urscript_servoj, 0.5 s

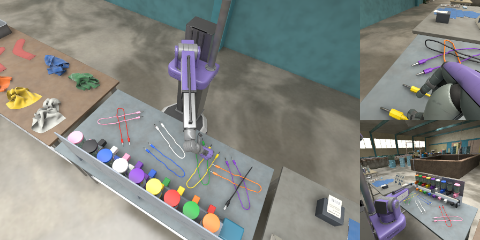R joints -33 77 219 45 -86 -52, 498 468 80, -56 -7 -83, -2 100 -7, 9, tips 15 28 122, 15 67 123, 7 36 87, -9 31 78, -18 32 70. Torso joints 704. Base. Camera 1145 546 1309, -50 -25 -83, -52 85 6
servoj([-0.5728, 1.3452, 0.219, 0.7831, -1.4961, -0.9158])
rq_move(231)
set_thumb([0.015, 0.028, 0.122])
set_index([0.015, 0.067, 0.123])
set_middle([0.007, 0.036, 0.087])
set_ring([-0.009, 0.031, 0.078])
set_little([-0.018, 0.032, 0.070])
set_torso([0.704])
set_base([0.000, 0.000, 0.0000])

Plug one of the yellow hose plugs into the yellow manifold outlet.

servoj([-0.5806, 1.2916, 0.195, 0.7915, -1.4399, -0.9324])
set_middle([0.006, 0.036, 0.087])
set_little([-0.017, 0.032, 0.071])
